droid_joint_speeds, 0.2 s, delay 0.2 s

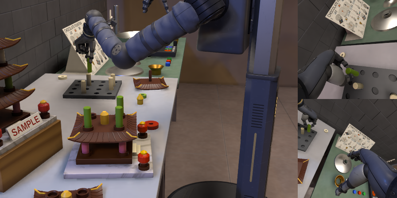R joints 95 84 -73 131 -101 79 -135, 438 -320 316, 0 0 -100, 100 5 0, 96, tips 15 -12 123, 21 106 124, 4 106 125, -13 107 122, -28 104 102. L joints 53 6 -44 74 35 -73 8, 646 -20 125, 0 -1 -100, -82 57 -1, 7, tips 15 -30 125, 16 -59 126, 7 -44 67, -9 -40 59, -21 -40 54. Torso joints 672. Base. Camera -232 1452 540, 35 -87 -34, -93 -37 0

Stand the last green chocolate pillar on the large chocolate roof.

[0.00, 0.00, 0.00, 0.00, 0.00, 0.00, 0.00, 0.00, 0.000, 0.000, 0.000, 0.000, 0.000, 0.000, 0.000, 0.000, 0.000, 0.000, 0.000, 0.000, 0.000, 0.000, 0.000, 0.02, 0.41, 0.26, 0.48, 0.31, -0.38, -0.08, 1.00, 0.000, 0.000, 0.000, 0.000, 0.000, 0.000, 0.000, 0.000, 0.000, 0.000, 0.000, 0.000, 0.000, 0.000, 0.000, 0.000, 0.000, 0.000, 0.00]
